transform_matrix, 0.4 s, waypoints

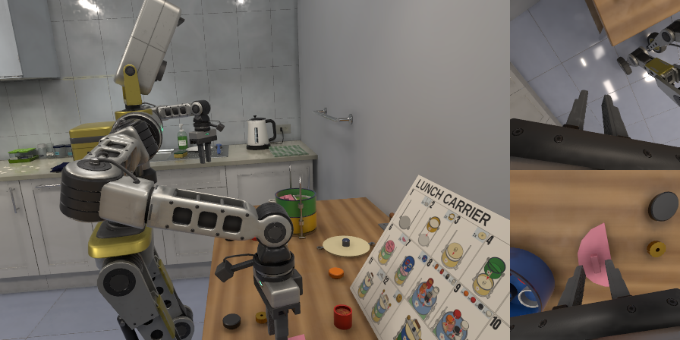R 281 -570 44, 0 0 -100, -4 100 0, 32. L 261 350 183, 0 0 -100, -77 -64 0, 23. Base. Camera 138 -1103 481, 21 95 -24, 97 -23 -6
right matrix: -0.999 -0.045 -0.001 0.281 -0.045 0.999 0.000 -0.570 0.001 0.000 -1.000 0.044; gripper: 0.032
left matrix: 0.635 -0.772 0.002 0.261 -0.772 -0.635 -0.004 0.350 0.005 0.001 -1.000 0.183; gripper: 0.023
base: 0.000 0.000 0.000

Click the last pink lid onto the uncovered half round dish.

right matrix: -0.999 -0.045 -0.001 0.282 -0.045 0.999 0.000 -0.568 0.001 0.000 -1.000 0.027
left matrix: 0.635 -0.773 0.002 0.261 -0.773 -0.635 -0.004 0.350 0.005 0.001 -1.000 0.183
